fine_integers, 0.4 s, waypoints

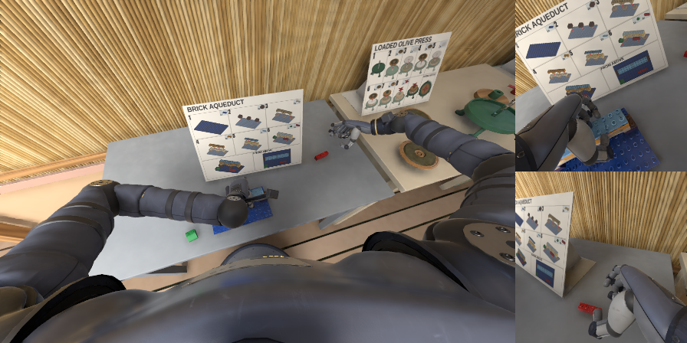R 533 -391 828, -21 62 -76, 95 33 0, 28, tips 16 17 106, 16 77 107, 6 44 74, -10 40 66, -21 39 59. L 354 -14 804, 3 -23 -97, -99 -14 0, 20, tips 18 -22 107, 17 -69 108, 6 -45 63, -10 -43 56, -22 -42 50. Base. Head -8 60. Camera 116 -9 1386, 50 -7 -87, -14 -99 0
53342,-39116,82830,-14555,-20387,-5420,2823,1614,1721,10646,1614,7719,10739,621,4370,7388,-970,4044,6577,-2120,3898,5938,35361,-1387,80417,22473,-19448,2669,1959,1810,-2235,10680,1729,-6913,10820,649,-4474,6296,-1020,-4337,5602,-2222,-4246,5035,0,0,0,-1391,10470

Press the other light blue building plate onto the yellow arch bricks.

53343,-39134,82847,-14569,-20391,-5437,2855,1607,1702,10637,1613,7723,10734,620,4371,7399,-972,4058,6530,-2099,3896,5929,35144,-1471,81902,22471,-19450,2682,2516,1733,-1883,10651,1629,-7513,10820,649,-4233,7103,-1015,-4082,6263,-2225,-4038,5495,-4,0,4,-1394,10456
